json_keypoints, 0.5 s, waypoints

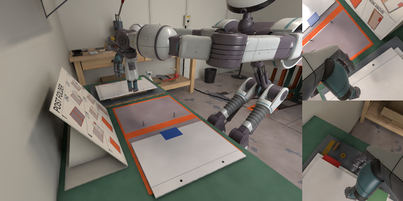R 804 -427 107, 20 53 -83, 9 -85 -52, 51, tips 22 22 153, 30 94 155, 6 94 154. L 804 -197 107, -10 -61 -78, -6 -78 62, 52, tips 21 -21 153, 30 -94 155, 6 -94 154. Base. Camera 1053 632 434, -37 -81 -46, -90 44 -5
{"right": {"points": [780.1, -489.8, 206.4, 800.9, -396.2, 125.8, 807.1, -456.8, 88.6], "thumb": [21.7, 22.1, 153.1], "index": [29.6, 93.8, 154.6], "middle": [5.6, 94.1, 154.4]}, "left": {"points": [816.6, -123.0, 200.4, 802.4, -225.0, 129.0, 806.4, -168.5, 84.1], "thumb": [21.0, -21.3, 153.4], "index": [29.8, -93.9, 154.5], "middle": [5.9, -94.0, 154.2]}, "base": [0.0, 0.0, 0.000]}

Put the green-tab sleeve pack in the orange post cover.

{"right": {"points": [781.8, -487.5, 173.6, 802.2, -397.5, 91.2, 807.9, -447.9, 59.4], "thumb": [21.8, 27.7, 153.1], "index": [29.5, 86.4, 154.6], "middle": [5.6, 88.0, 154.3]}, "left": {"points": [817.3, -126.1, 165.8, 803.2, -223.7, 91.5, 806.4, -178.4, 54.5], "thumb": [22.1, -29.6, 152.4], "index": [29.8, -86.4, 154.5], "middle": [5.9, -88.8, 154.1]}, "base": [0.1, 0.0, 0.000]}
